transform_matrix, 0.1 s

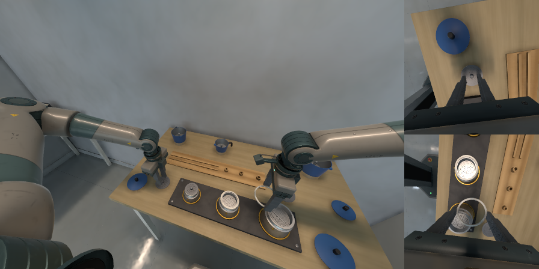R 449 -151 134, 1 0 -100, 100 -5 1, 90. L 455 322 40, 0 0 -100, 100 -5 0, 33. Base. Camera 138 24 641, 75 21 -63, 26 -96 0
right matrix: 0.051 0.999 0.011 0.449 0.999 -0.051 0.004 -0.151 0.005 0.010 -1.000 0.134; gripper: 0.090
left matrix: 0.054 0.999 -0.003 0.455 0.999 -0.054 -0.001 0.322 -0.002 -0.003 -1.000 0.040; gripper: 0.033
base: 0.000 0.000 0.000

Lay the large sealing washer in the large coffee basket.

right matrix: 0.051 0.999 0.003 0.414 0.999 -0.051 -0.003 -0.206 -0.002 0.003 -1.000 0.129; gripper: 0.084
left matrix: 0.054 0.999 -0.003 0.455 0.999 -0.054 -0.001 0.322 -0.001 -0.003 -1.000 0.040
